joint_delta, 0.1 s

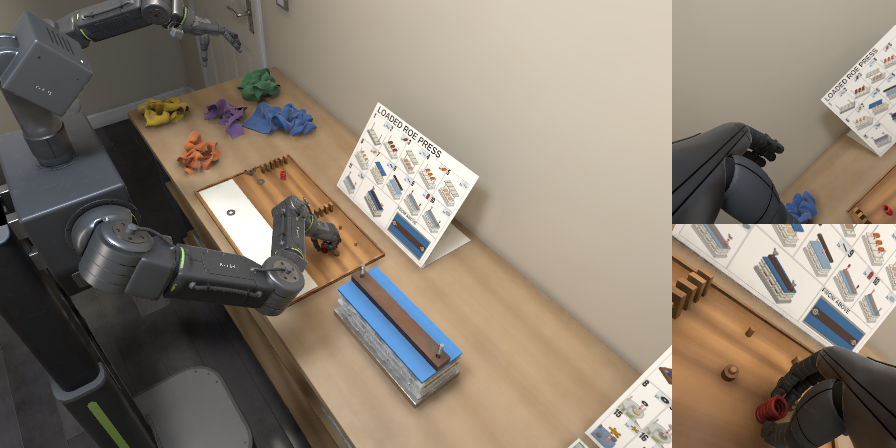R joints 52 17 -80 77 18 -72 84, 573 -51 31, 0 0 -100, 97 -26 0, 19, tips 13 22 105, 20 54 106, 5 54 105, -9 34 55, -18 32 50. L joints 138 79 -115 113 83 -64 31, 512 347 452, 20 -2 -98, -98 9 -20, 81, tips 13 10 103, 18 -89 104, 3 -90 105, -11 -90 102, -24 -88 86. Torso joints 860. Base. Camera 69 -852 1082, 39 58 -71, 83 -56 0

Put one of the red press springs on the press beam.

R500500500501500499501491t500504500i500494500m500494500r500500500l500501500 B500500500
